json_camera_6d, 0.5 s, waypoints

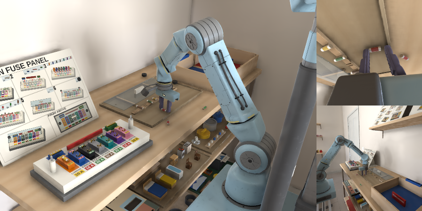R 17 3 1388, -5 89 46, 70 36 -61, 33. Base. Camera 677, 5 -88 -47
{"arm": {"position": [0.017, 0.003, 1.388], "rotation": [0.709, -0.290, 0.643, 0.703, 0.361, -0.612], "gripper": 0.033}, "base": [0.000, 0.000, 0.000]}

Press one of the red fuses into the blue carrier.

{"arm": {"position": [0.017, 0.002, 1.388], "rotation": [0.708, -0.290, 0.644, 0.704, 0.361, -0.612], "gripper": 0.000}, "base": [0.000, 0.000, 0.000]}
